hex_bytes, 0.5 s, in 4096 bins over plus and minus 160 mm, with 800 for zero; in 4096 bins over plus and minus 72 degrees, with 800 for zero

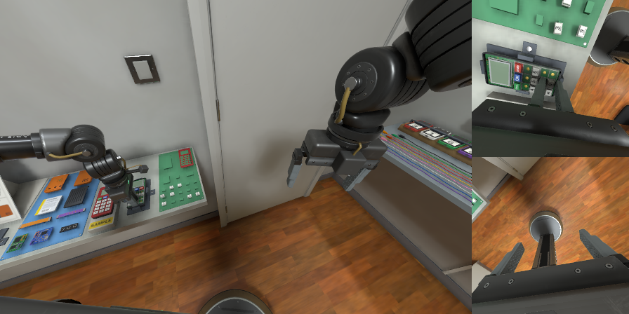R 180 274 208, 0 100 0, 100 0 -7, 110. L -397 549 330, 0 100 0, 35 0 -94, 19. Camera 594, 0 69 72, 100 0 0

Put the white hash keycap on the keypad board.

8007FE8008008007FF0008847FD7768008007FFD2C
